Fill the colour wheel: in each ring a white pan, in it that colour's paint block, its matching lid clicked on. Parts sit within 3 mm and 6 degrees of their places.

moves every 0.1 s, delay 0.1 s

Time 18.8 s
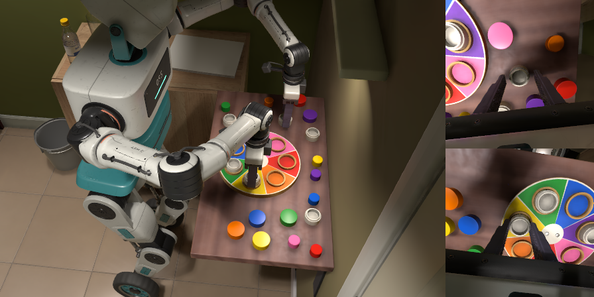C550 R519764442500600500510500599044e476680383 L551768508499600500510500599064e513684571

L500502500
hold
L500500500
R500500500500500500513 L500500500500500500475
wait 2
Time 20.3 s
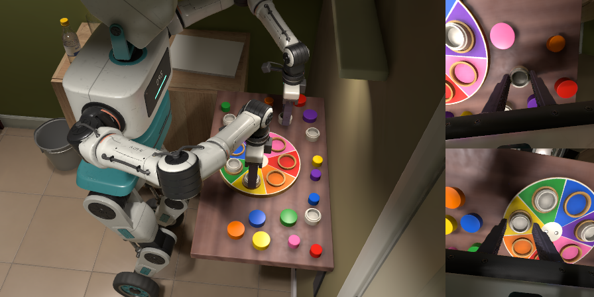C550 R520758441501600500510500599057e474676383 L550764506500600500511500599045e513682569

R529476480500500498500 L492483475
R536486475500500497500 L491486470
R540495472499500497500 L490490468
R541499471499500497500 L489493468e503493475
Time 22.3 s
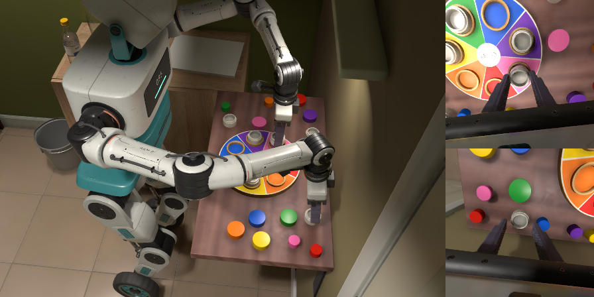C550 R561764413513599499510500599057e482688389 L541762478499600500510500599045e517680547

R500515500 L501510500
R500511500 L500508500
R500507500 L500506500
hold
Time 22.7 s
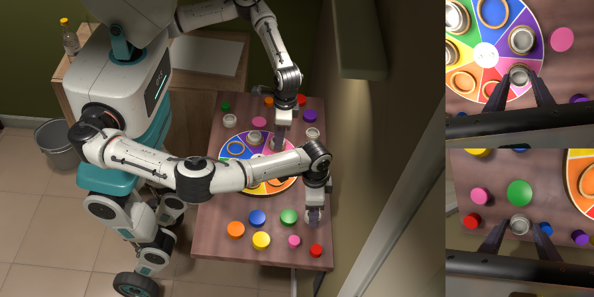C550 R561768413513599499510500599057e482691388 L541765478500600500510500599045e517682547

hold
R500500500500500500481 L500500500500500500513
hold
hold
hold
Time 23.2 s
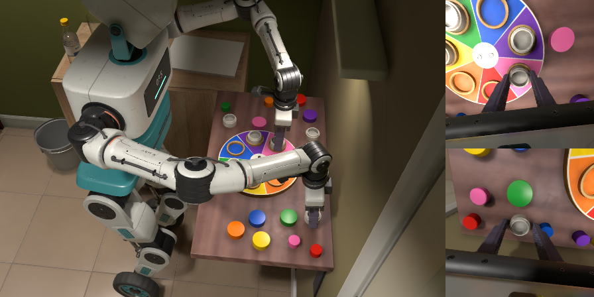C550 R561768412513599499510500599044e482691388 L541765478499600500510500599058e518682547

hold
hold
R500498500500500500493 L500498500
R500489501 L500490500500500499500
R498478503 L503481501500500498500
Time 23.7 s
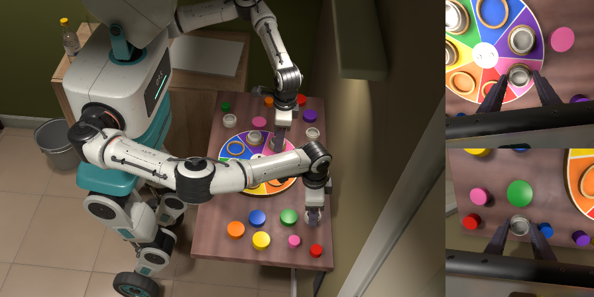C550 R561767413513599499510500599044e482690388 L542763478500600500510500599058e517681547

R492471511e496480500 L511476505500500497500
R485471520 L521476509500500497506
R478479528 L530483513499500497500e498494504
R474489534 L536491516499500497500
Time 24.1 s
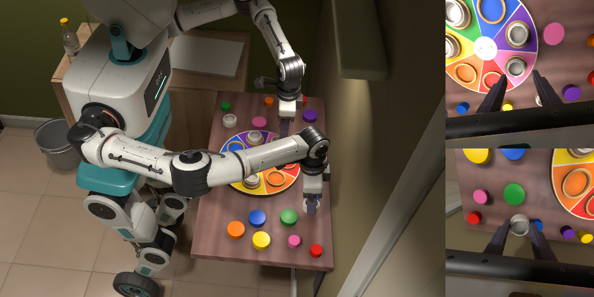C550 R557756419514599498510500599044e479682387 L548754480504600500511500599058e516677549

R472497538 L538498516500500496500
R472501539 L538504516500500496500
R473505536 L535509515500500496500
R476506532 L531512513
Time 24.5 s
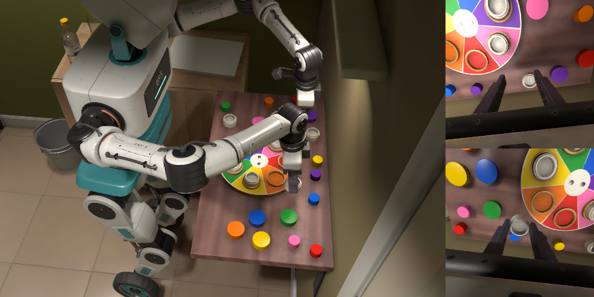C550 R543755437513599498510500599044e479678388 L566755488509600499511500599064e517681550

R482508524 L521514509500500497500
R489509516 L512513505500500497500
R494506508 L505508502
Le499497500
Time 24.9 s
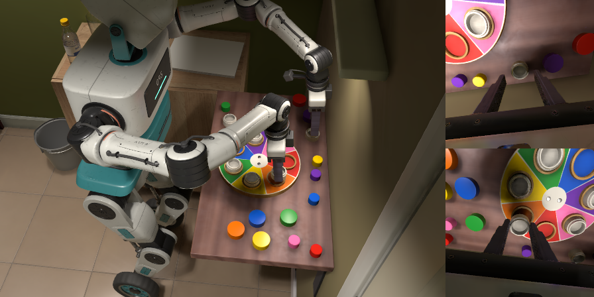C550 R538758444513599499510500599044e480678390 L572760491512599499511500599064e518684550

hold
hold
hold
hold
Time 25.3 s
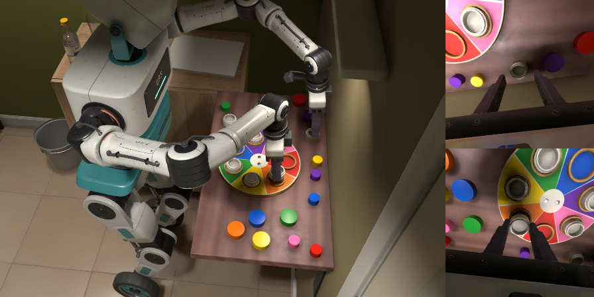C550 R538758444513599499510500599044e480678390 L572760491512599499511500599064e518683550

R499505500 L499508499
R499510501 L498516499
R500512501 L499518500
R500510500 L500515500
